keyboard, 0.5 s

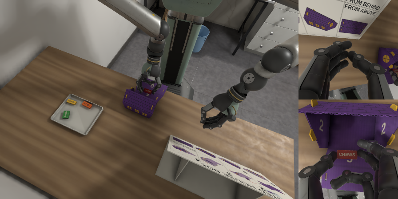R 25 711 478, -13 88 -45, -95 1 30, 39, tips 0 -31 145, 23 27 147, 0 25 149, -23 -21 98. L 257 619 269, -43 86 -27, -86 -30 40, 0, tips 0 8 145, 23 -2 146, 0 -7 147, -23 -5 146. Camera 1577, 4 86 51, 100 -5 0

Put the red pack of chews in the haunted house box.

R> a20 f25 s41 k7 j2 x15
